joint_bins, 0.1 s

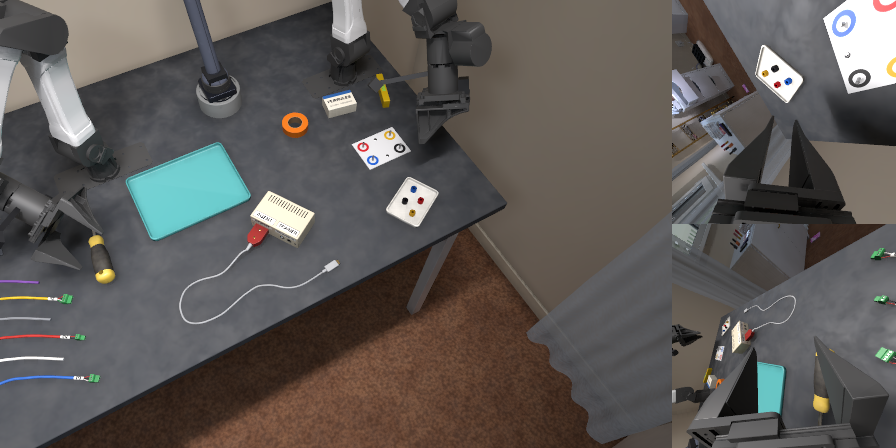R joints -56 -8 141 60 30 117, 309 -368 899, 66 57 -49, 26 -78 -57, 75. L joints -13 -12 124 36 74 39, 378 298 894, 56 -15 -81, -58 63 -52, 26. Camera 870 -221 1730, -41 27 -87, 49 87 4

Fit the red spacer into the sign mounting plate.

128 128 128 128 128 128 255 136 137 120 128 135 112 88
